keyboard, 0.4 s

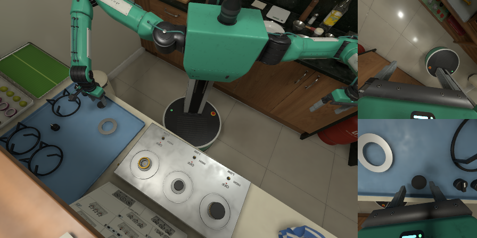R -389 776 499, 0 100 0, -93 0 36, 64. L 712 588 376, 0 100 0, -100 0 6, 110. Base. Camera 833, 6 89 46, 100 -7 0

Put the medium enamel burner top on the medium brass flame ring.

R> a3 f1 w3
